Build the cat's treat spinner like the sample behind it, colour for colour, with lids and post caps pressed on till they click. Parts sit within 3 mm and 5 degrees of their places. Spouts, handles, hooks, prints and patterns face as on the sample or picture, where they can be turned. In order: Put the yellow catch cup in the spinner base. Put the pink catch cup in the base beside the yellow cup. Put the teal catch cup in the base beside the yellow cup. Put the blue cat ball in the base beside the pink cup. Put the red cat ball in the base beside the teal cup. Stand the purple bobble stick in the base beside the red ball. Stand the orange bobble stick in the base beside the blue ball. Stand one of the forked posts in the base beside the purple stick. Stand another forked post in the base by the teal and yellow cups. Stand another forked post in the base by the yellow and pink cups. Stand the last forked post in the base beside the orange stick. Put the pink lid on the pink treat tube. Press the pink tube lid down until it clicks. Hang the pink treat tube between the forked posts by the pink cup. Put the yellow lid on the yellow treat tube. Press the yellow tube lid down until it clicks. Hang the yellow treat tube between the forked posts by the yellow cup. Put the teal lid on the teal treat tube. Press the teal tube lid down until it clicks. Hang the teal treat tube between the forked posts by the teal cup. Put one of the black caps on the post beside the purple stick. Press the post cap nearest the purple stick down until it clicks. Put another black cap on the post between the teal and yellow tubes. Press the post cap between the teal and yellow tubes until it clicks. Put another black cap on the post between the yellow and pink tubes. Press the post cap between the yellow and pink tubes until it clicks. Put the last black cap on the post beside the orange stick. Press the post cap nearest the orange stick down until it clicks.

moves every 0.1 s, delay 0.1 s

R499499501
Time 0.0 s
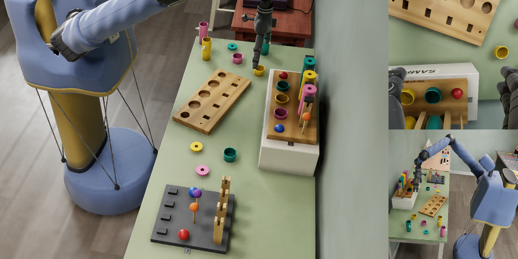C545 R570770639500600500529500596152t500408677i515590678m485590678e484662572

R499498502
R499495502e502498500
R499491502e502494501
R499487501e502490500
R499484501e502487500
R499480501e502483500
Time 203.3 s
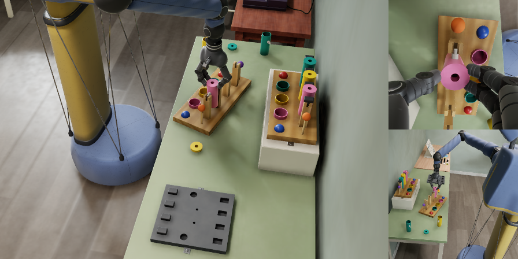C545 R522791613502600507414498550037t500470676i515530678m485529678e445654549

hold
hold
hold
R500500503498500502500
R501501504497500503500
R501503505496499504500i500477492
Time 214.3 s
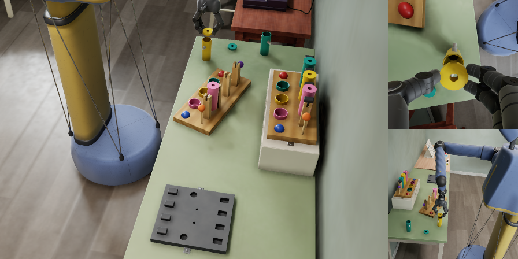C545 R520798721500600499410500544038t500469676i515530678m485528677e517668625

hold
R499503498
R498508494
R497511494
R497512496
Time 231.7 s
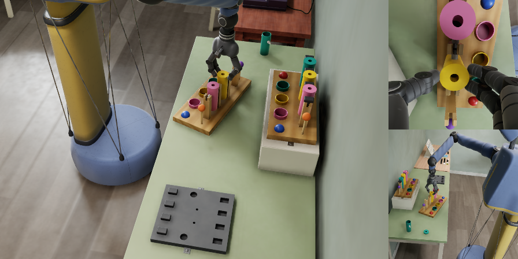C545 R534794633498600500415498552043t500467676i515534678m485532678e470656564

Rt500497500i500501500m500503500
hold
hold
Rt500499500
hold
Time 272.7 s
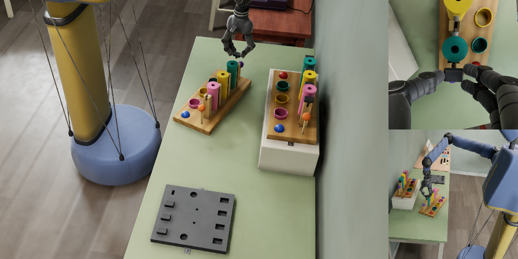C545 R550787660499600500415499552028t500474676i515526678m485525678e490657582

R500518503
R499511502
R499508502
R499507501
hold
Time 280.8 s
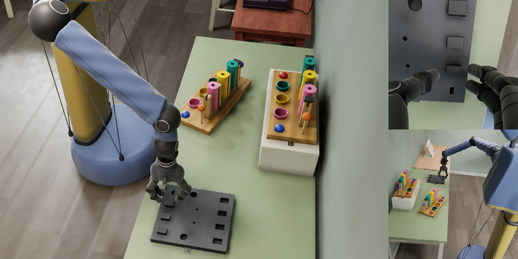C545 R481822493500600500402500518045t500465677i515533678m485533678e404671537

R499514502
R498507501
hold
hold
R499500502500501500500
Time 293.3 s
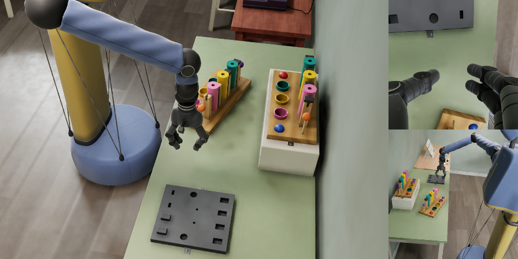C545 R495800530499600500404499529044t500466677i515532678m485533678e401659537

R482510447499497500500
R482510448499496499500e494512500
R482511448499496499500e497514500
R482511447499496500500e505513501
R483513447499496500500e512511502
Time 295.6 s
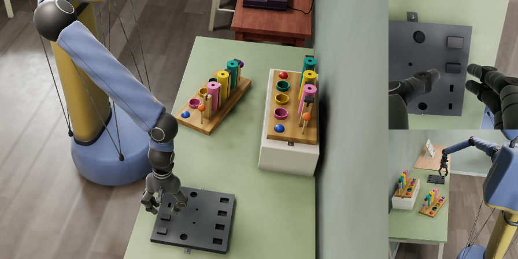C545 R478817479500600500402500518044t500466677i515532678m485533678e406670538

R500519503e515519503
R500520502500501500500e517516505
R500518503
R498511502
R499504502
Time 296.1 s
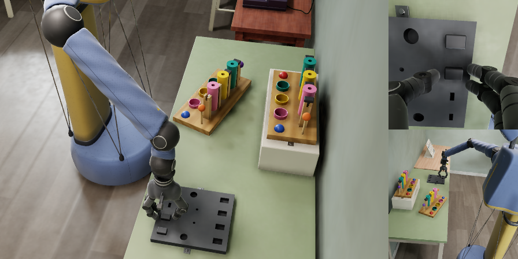C545 R479826479499600500402499520044t500466677i515532678m485533678e410676538

hold
hold
Rt500505500i500496500m500496500
R499499501
hold
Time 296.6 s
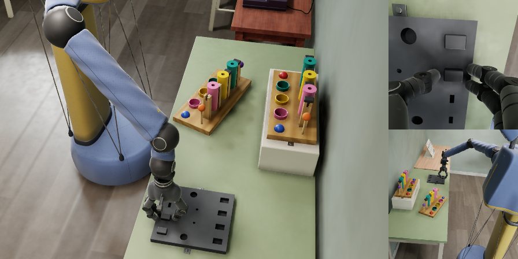C545 R479828479499600500402499520041t500467676i515531678m485531678e410676539

Rt500505500i500496500m500496500
Rt500505500i500496500m500496500
Ri500496500m500496500
Ri500499500m500499500
R498499501500500500500t500505498i500497499m500497499
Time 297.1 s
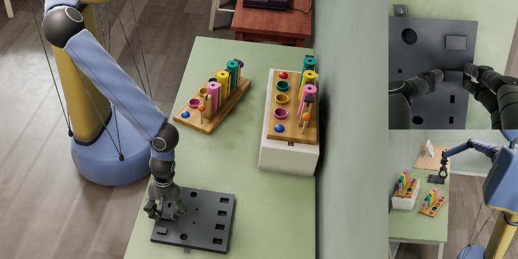C545 R479828479500600500402500520032t500472677i515526678m485526678e410676539

Rt500509497i500495498m500495498
hold
Ri500494499m500494499
hold
hold
R500492502m500495499
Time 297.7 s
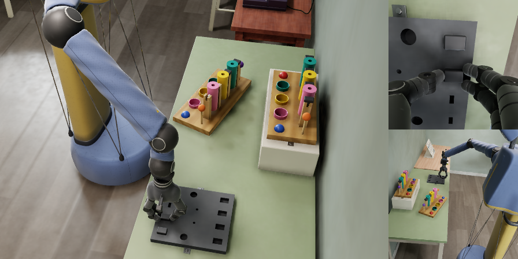C545 R478828479500600500402500520029t500474676i515525677m485525677e410676539

R500486503
R501478507
R503473514
R508471527500502500500
R513473541500503500500
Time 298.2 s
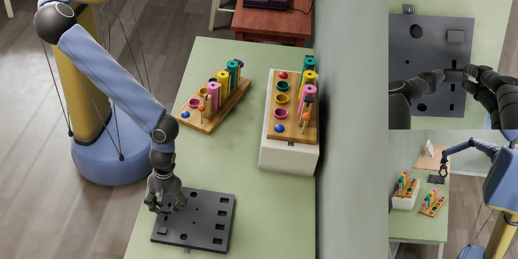C545 R480819483500600500402500520029t500474676i515525678m485525678e405672537

R515475550500503500500
R517477553501503500500e498490499
R517480554501504501500
R518482555501504501500
R517483555501504500500
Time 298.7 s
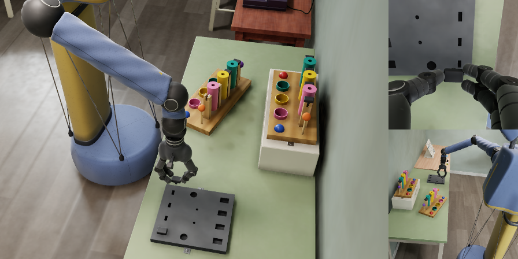C545 R490807511500600499404500527029t500474676i515525678m485525678e398665536

R516482555501504500500
R517482555501504500500
R518482555501504500500e515496501
R518482555501504500500e518494501
R518482555501504500500e519495502
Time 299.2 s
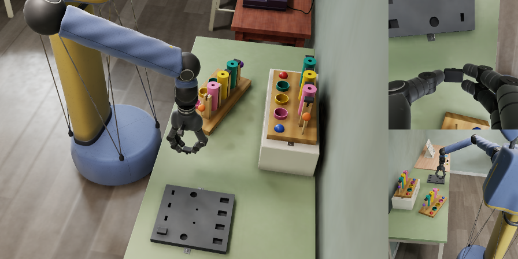C545 R498800536500600500406501533029t500474676i515525678m485525678e400664537

R517483555501504501500e523496503
R517482555501504501500
R517482555501504500500
R516482555501504500500
R517482554501504500500e529496507
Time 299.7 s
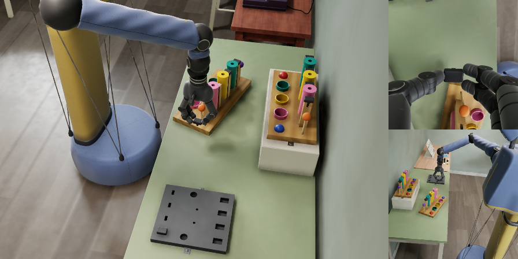C545 R508790567500600500409500541029t500474676i515525678m485525678e413661539

R517482554500504500500e534494509
R518482555500504500500e534495509
R517483555501504501500e535496510
R517483556501504501500e536495511
R516484554501504500500e537496514
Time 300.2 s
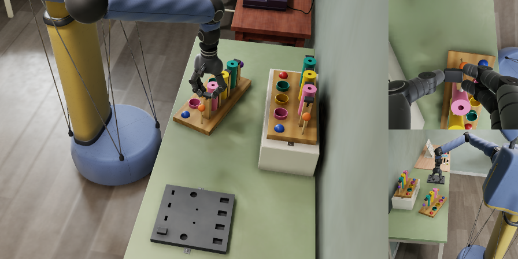C545 R517783592500600500412500547029t500474676i515525678m485525678e428658542

R517486556501504500500e538498515
R518489555501503500500e541498518
R515500549500502500500e539502518
R512506539
R507512526
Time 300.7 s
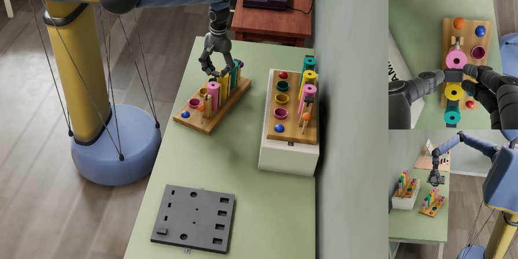C545 R526779618500600500414500552029t500474676i515525678m485525678e449656551

R503513512
R500507504
hold
hold
hold
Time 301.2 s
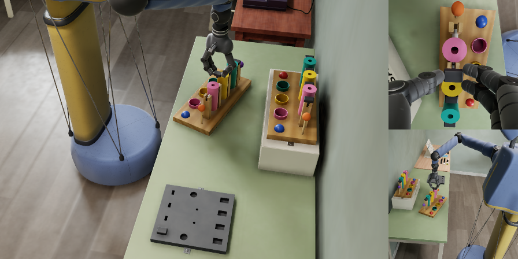C545 R527784623500600500414500552029t500474676i515525678m485525678e455659554

R500505502500501500500
R501512502500502500500
R500518502499502501500
R500519502499502501500
R500516502
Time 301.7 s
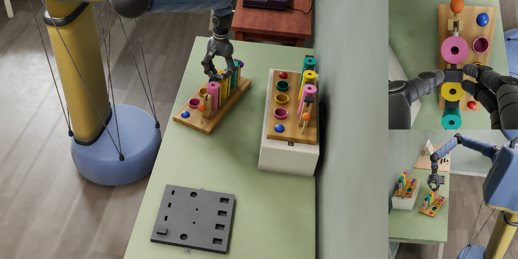C545 R528789623499600500416499554029t500474676i515525678m485525678e457662555

R500511501
R499508502
R499507502
R499504502
hold
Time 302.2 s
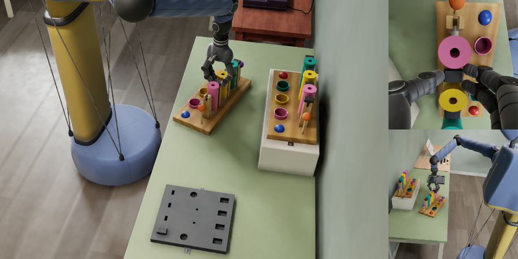C545 R528795623499600500416499554029t500474676i515525678m485525678e458666556

hold
Rt500503499i500497499m500497499
Rt500501500i500499500m500499500
Rt500498500i500502500m500502500
Rt500497500i500503500m500503500
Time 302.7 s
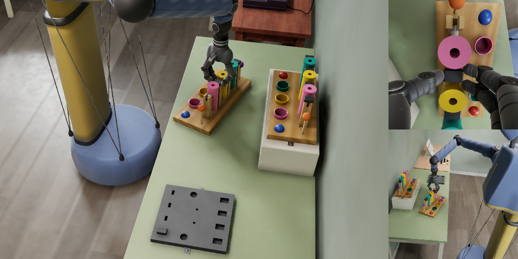C545 R528795623499600500416499554030t500473676i515526678m485526678e458666556

Rt500497500i500504500m500504500
hold
Rt500498500
Rt500498500i500502500m500502500
R499494501
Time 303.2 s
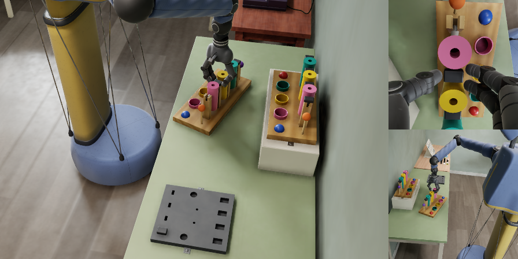C545 R528796623499600500416499554038t500469676i515530678m485530678e458666556

R499487501t500498500
R494483505
R484484512500501500500
R480493515
R484505512
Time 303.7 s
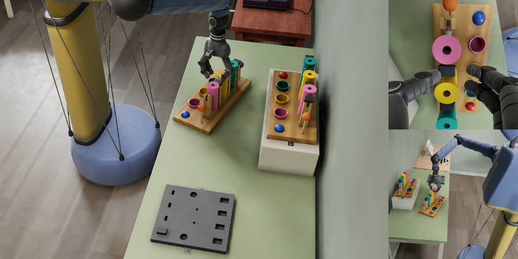C545 R524790626499600500417500555041t500467676i515531678m485531678e456664555

R491512506
R498513501
R500512499t500499501
R499516499
R498516500t500497503
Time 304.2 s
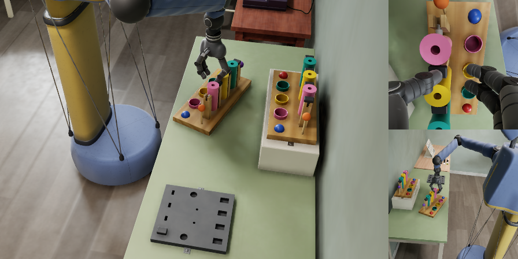C545 R522793628501600499417501555037t500471674i515531678m485531678e456666555

R497516500t500495504
Rt500493505
Rt500491505
Rt500490506
R496512501t500486506i500502500m500502500e501505501
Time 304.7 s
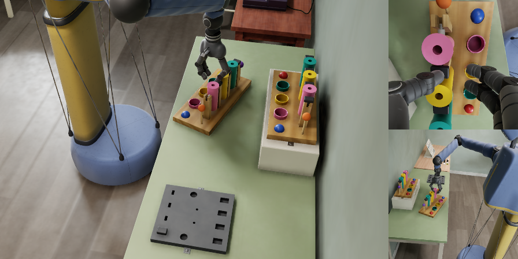C545 R522793628503600498417504555035t500473674i515531678m485531678e456667555

R496506501t500485506
R496495499t500484505
R496481497t500487504
R494471487502499503500t500494501
R490470470501498501500t500505498
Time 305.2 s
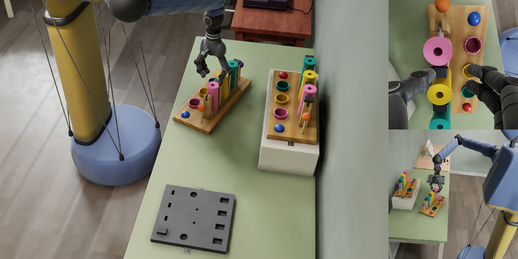C545 R522789626500600499416500555053t500457680i515533678m485533678e455665554

R485482456500497501500t500508497e461486480
R484493449500497501500t500508497
R485502448500496500500
R486507448500496500500
R486508448499496500500e462503487
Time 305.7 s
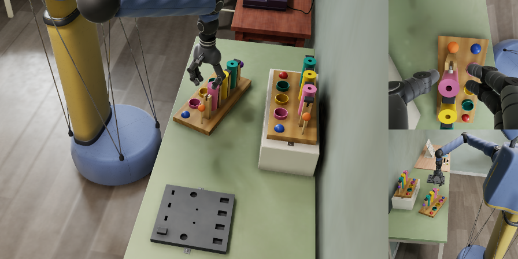C545 R514784602500600500413499550045t500465677i515533678m485533678e435660545

R485508449499496500500e464501488
R485508449499496500500e466503490
R484509449499497500500e468503492
R484510448499497500500e470505493
R485509448499496499500e471503493
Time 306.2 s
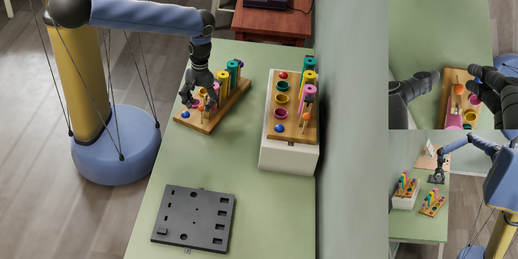C545 R506789574499600500410499544045t500466676i515533678m485533678e417661539

R485509448499496499500
R485508449499496500500
R485509450500496500500
R486509449500496500500
R485508448499496499500e487502497
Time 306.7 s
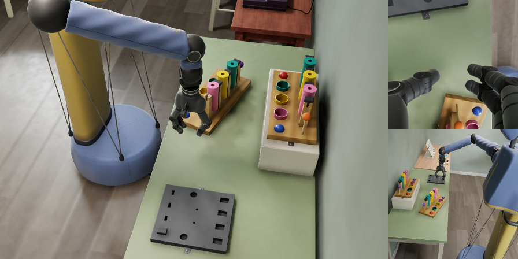C545 R498795544499600501407499536045t500466676i515533678m485533678e401663537

R485508448499497499500
R484508448499497499500
R485509448499496500500
R485509449499496500500
R485509449499496500500e504504500
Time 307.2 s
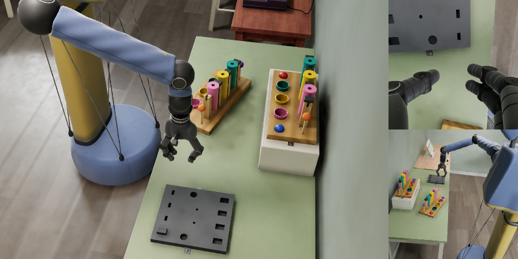C545 R491800519499600501405499530045t500466676i515533678m485533678e396664536

R485508448499496500500e506503501
R485507448499496499500e509504500
R485508449499496499500
R485509449498497500500
R485512450498497500500
